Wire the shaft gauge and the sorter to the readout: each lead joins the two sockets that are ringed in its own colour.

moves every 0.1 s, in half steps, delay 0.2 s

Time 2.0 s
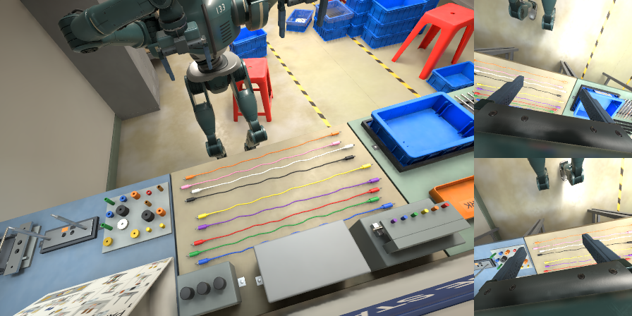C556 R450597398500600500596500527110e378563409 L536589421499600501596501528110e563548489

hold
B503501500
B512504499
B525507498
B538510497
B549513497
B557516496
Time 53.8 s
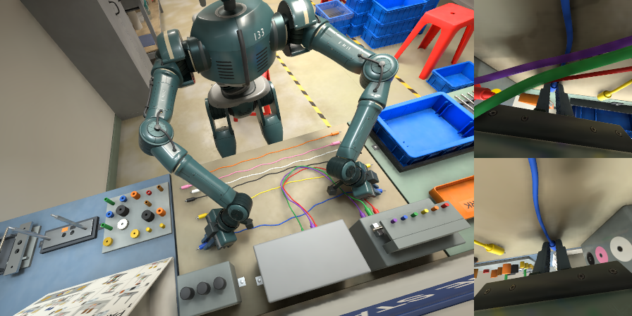C556 R446680288437572471541500409013e427605343 L594683329569572495507500600012e589610389

R485448574500488500500 L480448567500510498500
R483448596500488500500 L477448585500512498500
R482452611502490500500 L474452599500510500500
R486460620502490502500 L473458605502510500500
R494464621502486502500 L475462605502512500500
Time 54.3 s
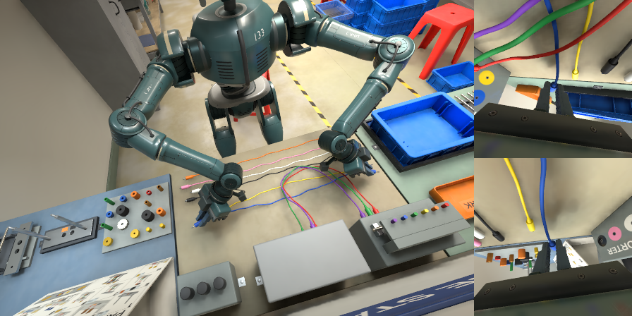C556 R443669306440572465550499413013e414596344 L589672345569572489516500599012e599603397

R513466619502480502500 L476464599502518498500
R535466607502472500500e525468497 L477462585500526498500
R570466579502460500500e563458490 L483460552500538498500
R601468547500450500500e586462489 L493460517500546500500
R620474512500446500500 L500464478502548500500
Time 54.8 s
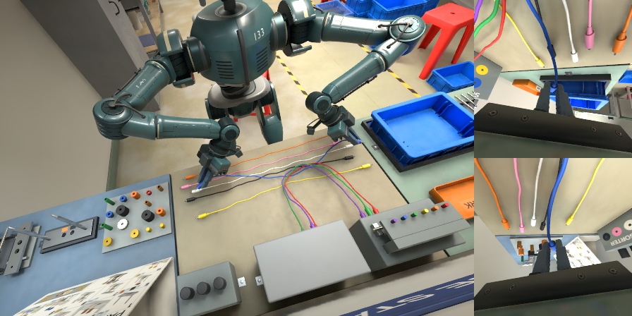C556 R447660335448572454566499425013e409589346 L582662369566571477533500594012e609598411

R628478483500446500500 L506472448502548498500
R627484456500450500500 L513480427500546498500
R624490441500452500500 L515488417498542500500
R618494432498456498500 L516492409498538500500
R613498425498458498500e533512499 L517498404500538500500e498490500
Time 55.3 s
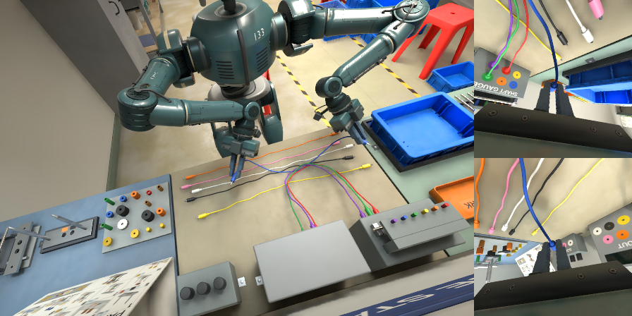C556 R479653332473571435592500462013e429582345 L584654359551571452569499573012e614593425

R608504420500460498500 L519504398500538500500e496490489
R605508415500460498500 L519510396500536500500e494494480
R596516411498458498500 L519518396500536500500e489500471
R585526413498458500500 L521526398500536500500
R563530419498464500500 L518530410500532500500
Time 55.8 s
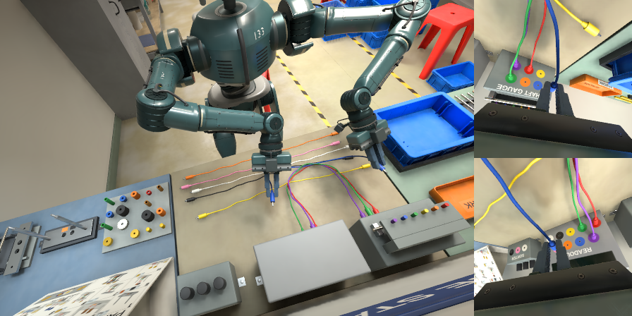C556 R509654310501571430600500501013e440585345 L589656331531571437590499543012e613591422

R542530433500472498500 L515532427500524502500
R522524449500484498500 L510526449500514502500
R510516463500492498500 L507518467500508500500
R504508480 L504508482
hold
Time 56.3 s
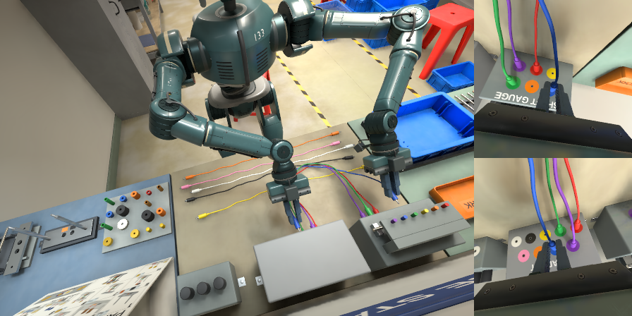C556 R520660295515571432598500522013e443591344 L593662314518571432597500526012e610593415

R498502500
hold
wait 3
L502500502
hold
L500500500
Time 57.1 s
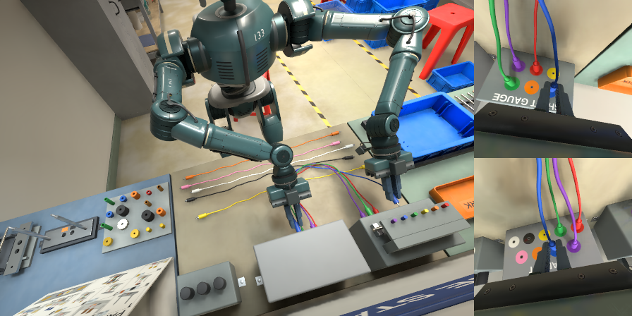C556 R520661294516571432597499522013e443592344 L593662313518571432597500525012e609593413

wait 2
R500498498 L500500498
R501498496500500502500 L499500496500500502500
R502498492 L500500492
R502500490 L502500490
R502500488 L502498488
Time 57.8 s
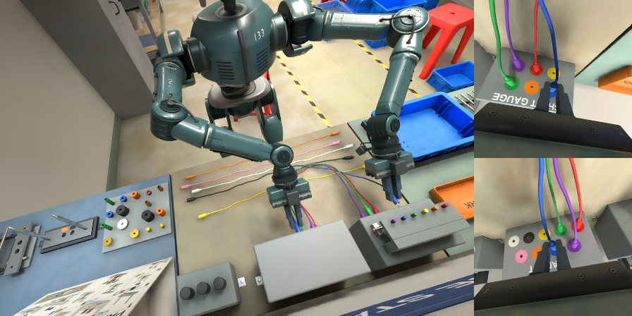C556 R520661293516571432597500522013e443592344 L593663312517571432597500525012e609594413

R504500489 L502498488
R505498487 L503498486
R503498484498498500500 L503498486
R505498485496498499500 L503498484
R505498485 L503498484
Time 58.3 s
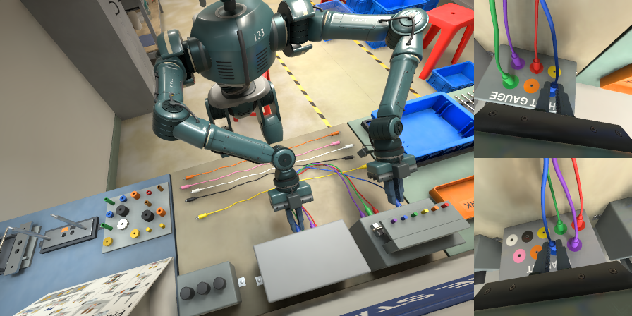C556 R520661290515572432597500522013e445593345 L594662310517571432597500525012e608593411

R506496481 L504498480496500499500
R507496477496500497500 L504498478
R507496477 L504498478
R507496477494500499500 L505496476496502499500
R508496471492498498500 L506496471494502499500
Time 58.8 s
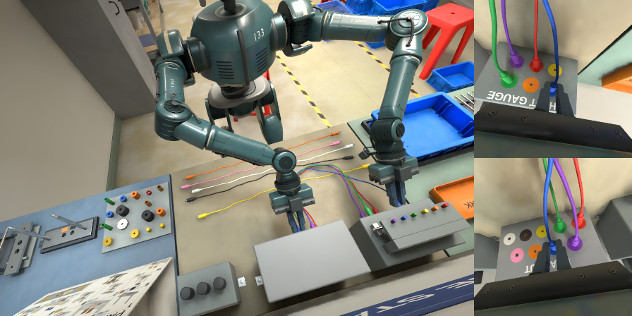C556 R521661289515572432597500522013e446594345 L594662308518572433597500526012e607594409

R509494467 L507496467492500498500
R510494461 L508496463
R502508492502500500500 L502508492502500500500
hold
L502508492
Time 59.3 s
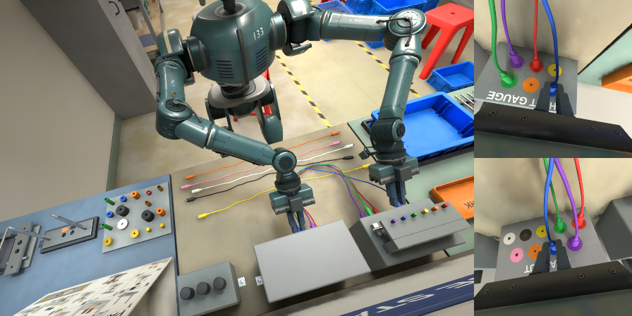C556 R521661289515572432597501523013e446594345 L594662308518572433597500525012e607594409

hold
hold
hold
R502508492498500500510 L502508490498500500510
R501508494500500500507 L501508494498500500507
R500506500 L501508496
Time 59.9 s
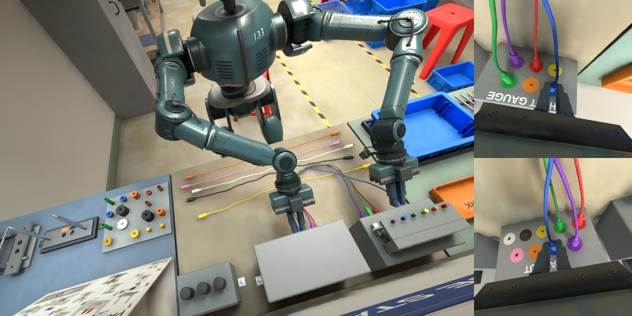C556 R521661289515572432597501523013e446594345 L594662308518572433597500525012e607593409

R499498506 L499500506
R498496508 L498496510
R498494508 L498494510
R495488513 L498488512
R490474529500504500500 L494474527500496500500
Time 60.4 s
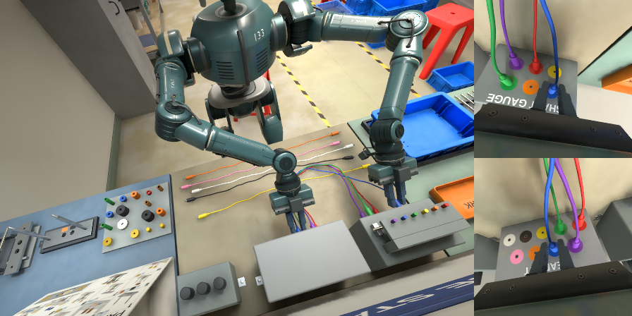C556 R521662289515572432597501523020e446594345 L594663309518572433597500525019e607594410

R481462543500510500500 L491462545500490500500
R460454555500524500500 L489452563500476500500
R435454558500538500500 L490452571500462500500
R413466546500548500500 L493462566500450500500
R402480529500554500500 L498476553500444502500e491486484
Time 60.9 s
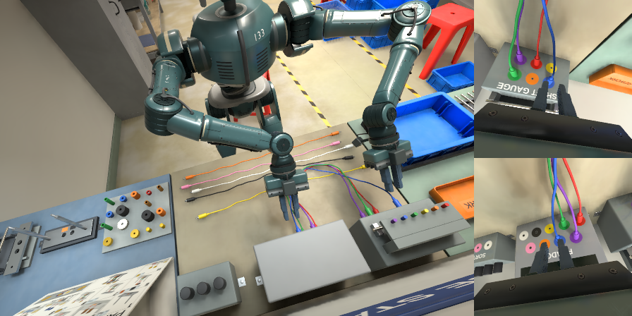C556 R513652301505572431600501508020e440585345 L592653321528572436592500540019e611590418

R397494516500556502500 L504490542500442500500e482484468
R396502512500558502500 L505500538500442500500
R394510509500558500500 L504510540500444500500
R394514509500556500500 L504514540500444500500
R396522510502556500500 L504522542500442500500
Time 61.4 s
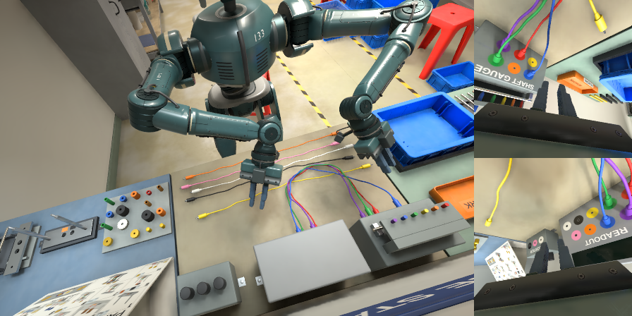C556 R490650306475572435593500464020e434583345 L592651332553572455565500576019e608588413

R398528512502556502500 L504526542500442500500
R398532512500556502500 L503534546500444500500
R399536514500554500500 L503538546500444500500
R403542515500554500500 L501546545500444500500
R409548514500552500500 L500552543500446498500
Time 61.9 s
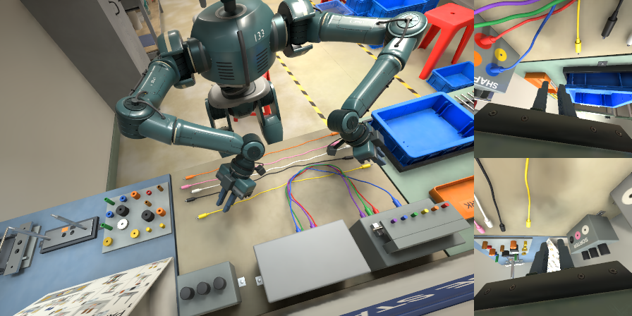C556 R460657309445572457561500421020e422588344 L593658345569572490514500599019e602593402

R426550512500544502500 L501554537500456498500
R445550509500534500500 L501552527498466500500
R468544508500522500500 L501544516498478500500
R483534503500512500500 L500534508500488500500
R496518501 L500520502
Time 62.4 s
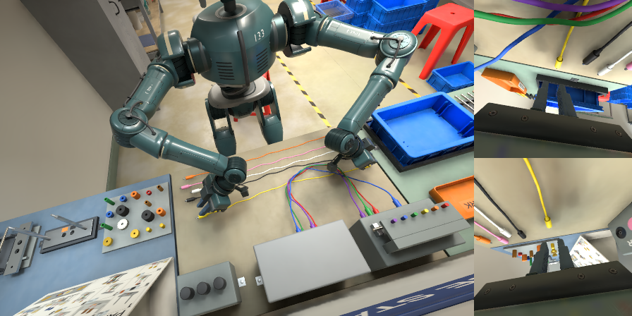C556 R443670312434572479530500404020e415597344 L593671353569571515478501597019e599602397

hold
hold
hold
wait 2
R500512498 L502510500500500502500
R503522496 L504522501
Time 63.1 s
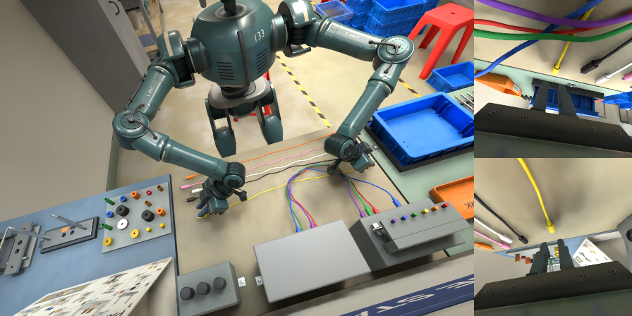C556 R442672313433572480528500404020e415598344 L593674353568571517476500597019e598603397

R502532498502500500500e513510498 L504530501502500502500
R500534498 L500532498
R500532500 L498532500
R500526500 L500528500
R500518500 L500518500
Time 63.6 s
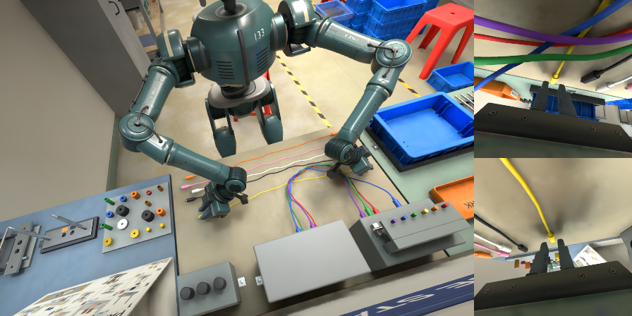C556 R442679312433572481528501404020e418602344 L594681353567572517476499597019e597607396

R500510500 L500510500
R500504500
hold
R500502500500500500481 L500504500500502502481
hold
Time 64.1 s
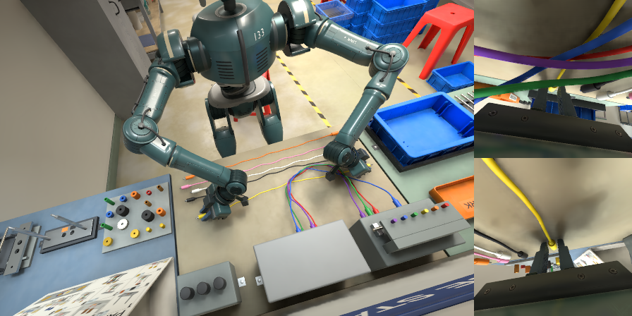C556 R442682312433572481528500404020e419603344 L594683353567572517476500597019e597608396

hold
hold
hold
hold
R506484501500494498500 L501484496500506500500
R513462498500486498500 L500462492500516500500
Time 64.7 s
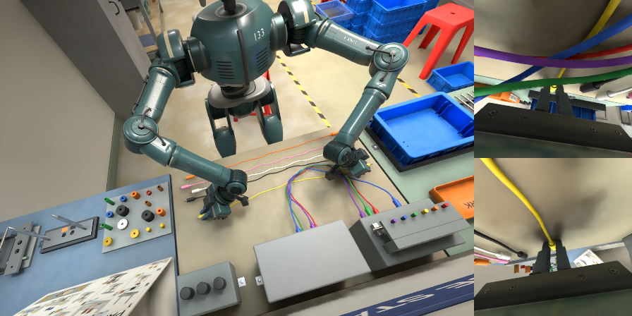C556 R442682312433572480528500404012e419603344 L593683354567572517477499597012e597608396

R532438494500472500500 L497436483498528500500
R551428490500462502500 L497426475500540500500
R572428486500452500500 L499426463500548500500
R585434483500446500500 L503432456500554500500
R594442480500444500500 L504438452500556500500
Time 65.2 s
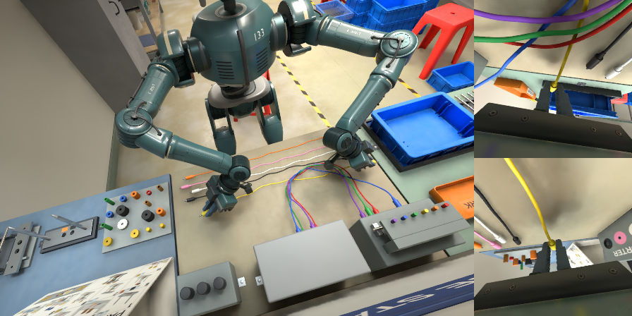C556 R450669311439572466549500413012e419596344 L593670349569573500500500600012e600601399

R598448479500444500500 L506446452500558500500
R598456479500444500500 L505452454498558500500
R596460481500444500500 L507458456498558500500
R593464482500444500500 L510464459498556502500
R589468483500442498500 L511470464498556502500
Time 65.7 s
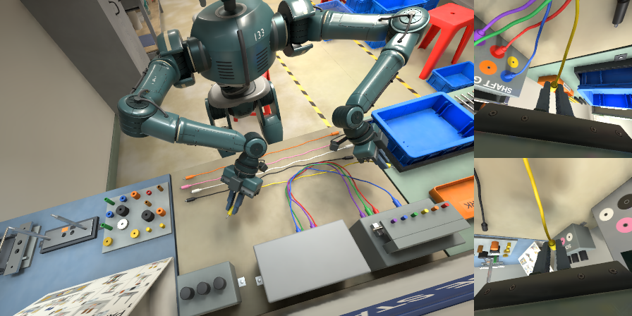C556 R475655305463572441585501447012e426586344 L594656337560572466549501587012e606591408

R587474483500442498500 L513476468497558504500
R586478481498444498500 L512484470499558504500
R582492480498446498500 L517498469498558508500e519500555
R574510476500448500500 L515518466496556511500
R559548469500458500500 L510554461490544520500
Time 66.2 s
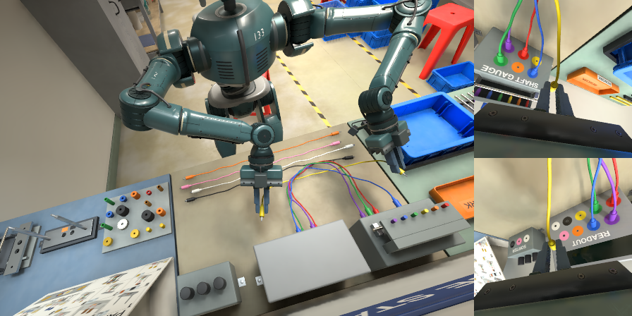C556 R498648301496572430600500495012e430582345 L597649328533573440586504552012e613590423

R544582466500472498500 L499588455490528531500
R533594470500484498500 L487596454487516542500
R527584479 L475580460488508549500
R523562488 L475558472489502547500e491542476
R518542493 L478538477490500537500e495552493
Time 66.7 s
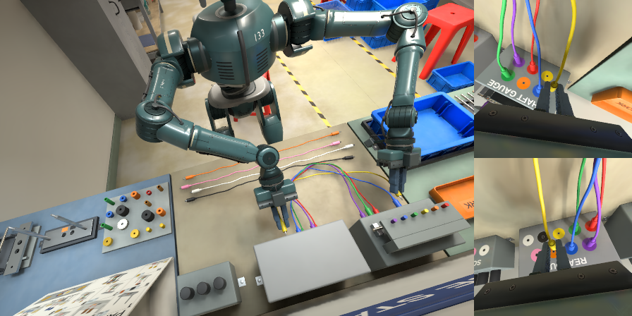C556 R512665292516572432597500523012e436594343 L597668317491568427590536523012e614597423

R511526496 L482524486492500527500e498552502
R506516499 L487514491494500517500e499542506
R502506498 L493506496498500510500
L498502500499500504500
R500500500
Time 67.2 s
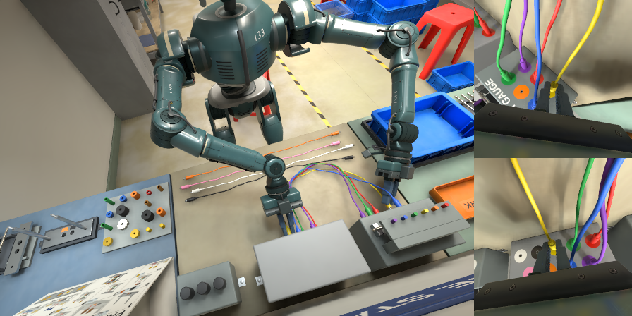C556 R515672291516572432597500523012e441599344 L593674313478560423580556521012e613607422

hold
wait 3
R500500502
hold
hold
hold
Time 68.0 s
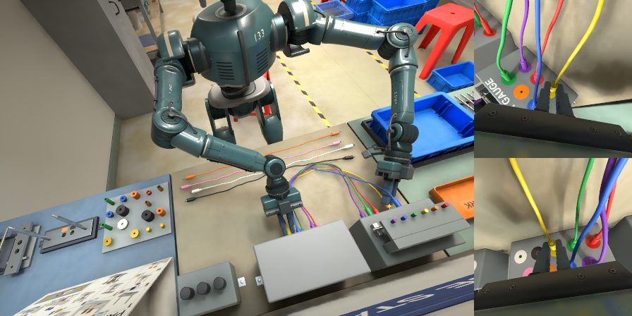C556 R515672291516572432597500523012e441599344 L593674313477560423580557521012e613609422

R500500498 L500498498
R499498494 L501498494
R500498490 L502496490
R502498488 L500498488
R504500489 L500500488
R504500489 L502502488
R503500486 L504500489498498500500
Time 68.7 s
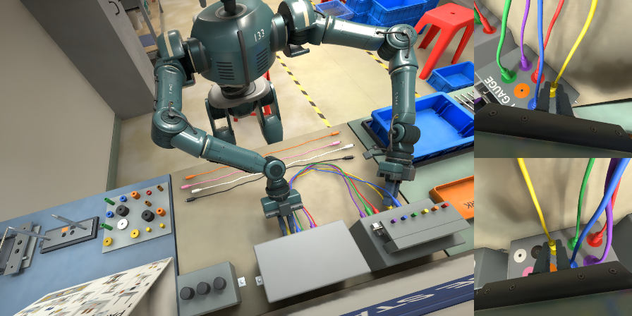C556 R515672290516572432597500523012e441599344 L593673311477560423580557521012e613609421

R503498484498500500500 L503498486
R503498484496500499500 L503498484
R504498482 L503498484
R504496480 L503498484498498500500
R504496478 L506498481496498499500
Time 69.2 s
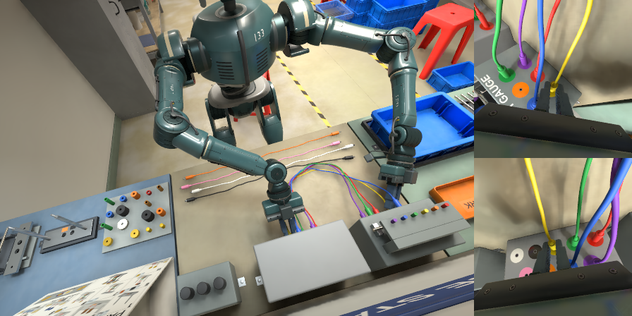C556 R515672288516572432597500523012e442600344 L594673309478560423580556521012e612610419

R505496475496502499500 L507498477
R506496473494502499500 L507498477496498499500
R506496473 L507496475
R507494467494500499500 L508496471494496499500
R508494463492500498500 L509496465
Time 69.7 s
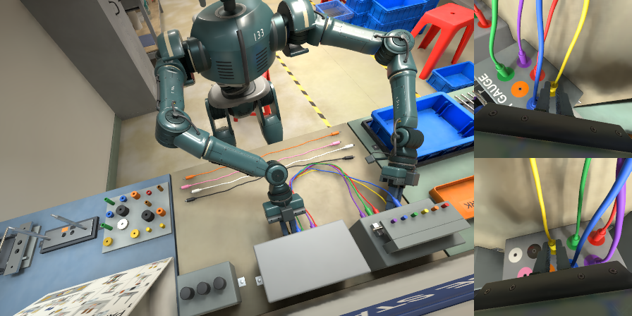C556 R516672286516572432597500523012e443601344 L594673308478560423580556521012e611612418

R501506494502500500500 L501508494502500500500
hold
hold
hold
hold
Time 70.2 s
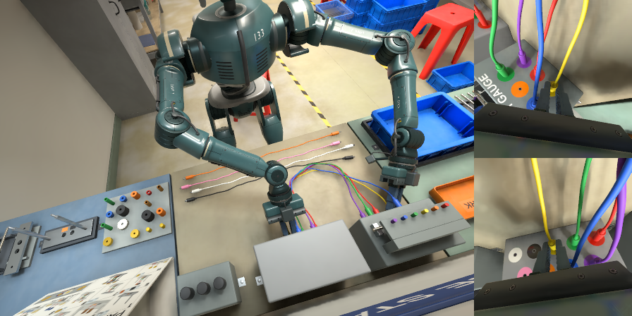C556 R516672286516572433597500524012e443600344 L595673308478560423580556521012e611612418

hold
R502506492500500500510 L502508492500500500510
R501506494500500500505 L501508494500500500505
R500506498 L500506498
R500506500 L498500502
R500506502 L501500506
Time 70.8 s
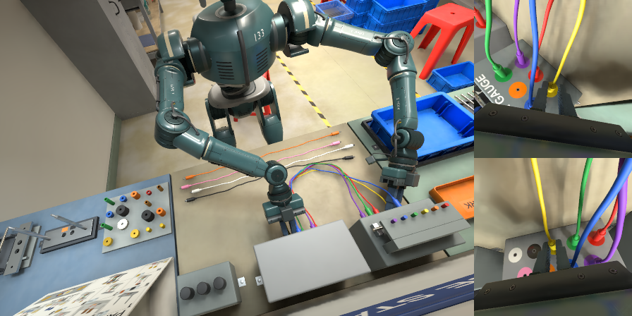C556 R516672286516572432597500524012e442600344 L594674307478560423580556520017e611612418

R498502508 L502496509
R497490514502502500500 L503490515502498498500
R492476529502504500500 L508478532501496494500
R487462542500508500500 L511468547502492490500
R481464541500510502500 L507470546504490489500
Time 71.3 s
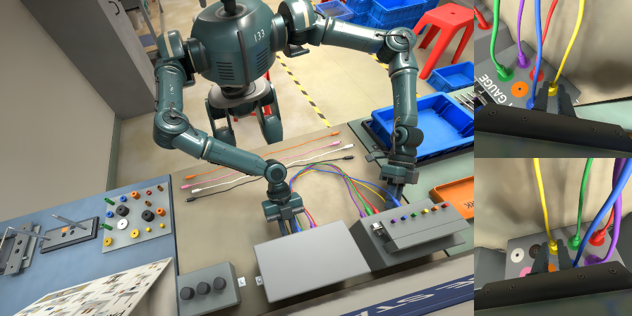C556 R515671289515572433598500522017e441598344 L595672311480561424581554522017e613608421

R478472528500512502500 L500476533504490491500
R478482520500512500500 L499484524504488491500
R478482520500514500500 L499484524504488489500
R478480520500514500500 L499480524504488489500
R478480520500514500500 L499480524504488489500
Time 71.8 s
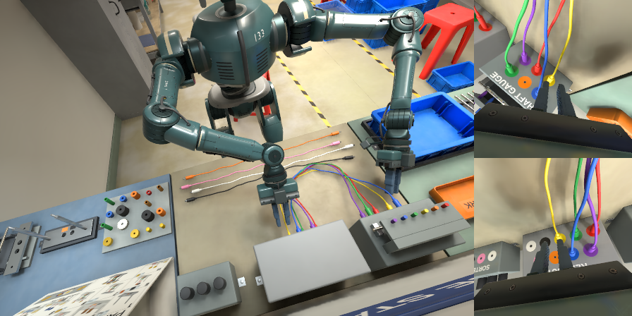C556 R510664297509572431599500513017e438594343 L596666320491565424583547530017e615600427

R456476524500524500500 L496474532507478485500
R425466530500540502503 L485464542510464480503
R398464532500552502500 L480458547513452476500
R387472532502558500500 L476462546513448478500
R384484530502560500500 L476476548514448482500
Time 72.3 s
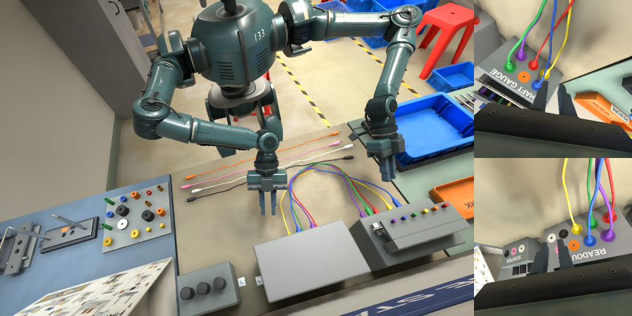C556 R495656304489572431599500484020e432588344 L593658330522570432578530555020e616600430

R383492531500560502500 L476488550515448487500
R382502537500560502500 L477500554515446489500
R379510541500560500500 L476508558514446491500
R379520543502560500500 L477520563514448493500
R383528546502560502500 L478530567513448495500
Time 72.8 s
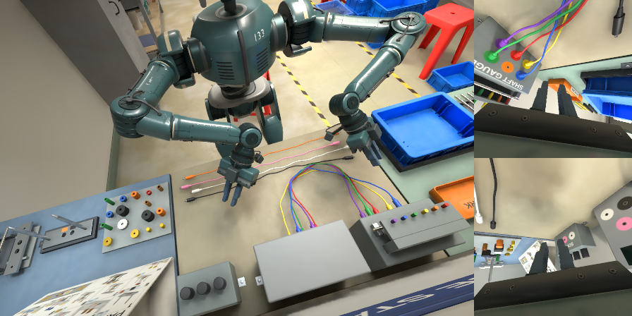C556 R465654314456572446577499437020e419587345 L587655343557571459546513588020e610599414

R386536548502558502500e443520511 L480540567513448497500e468510449
R390544549500556502500 L481548565513450498500e469500453
R405548544500550500500 L485550556511456498500e470494457
R428550534502540500500 L489554545506464499500e474496466
R455544521502528500500 L494548529504476501500e479492473
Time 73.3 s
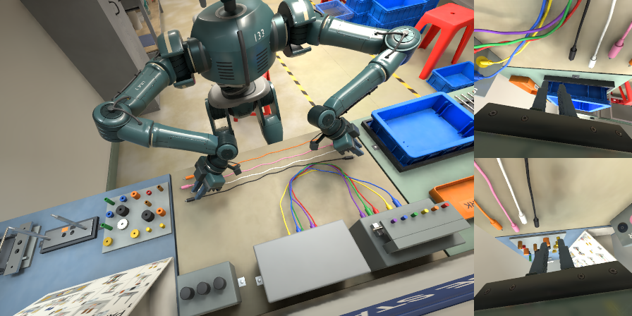C556 R436664326436572474537500407020e404593348 L582665360569572495505502600020e602601402

R477536512500516500500 L497538516502486500500e485498483
R491526506500506500500 L499524506e492502490
R498510502500502500500
R500502500 L500502500
hold
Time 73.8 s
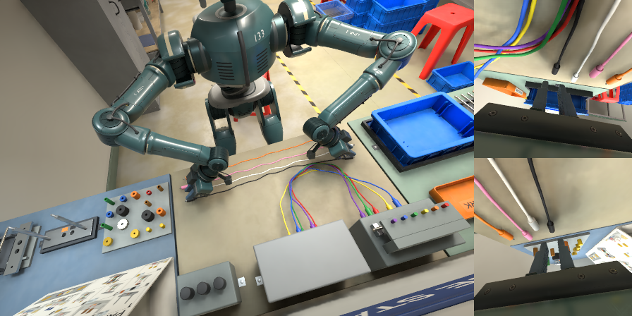C556 R429672329433572484524500403020e401598349 L581674364570572505492500600020e599600397

hold
R500508498500502500500 L500506500500498502500
R499518496500504500500 L500518500
R499528496500506502500 L500528498
R498534498 L500534498
R500534500 L500532500
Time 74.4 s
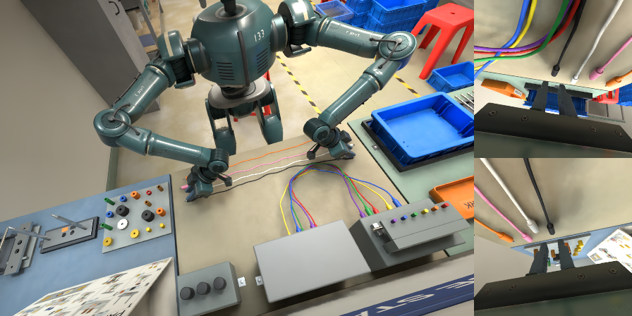C556 R429675328432572485522500402020e402600348 L581676364569572506491500600020e598602397

R500528500 L500528500
R500520500 L500522500
R500514500 L500514500
L498508500
hold
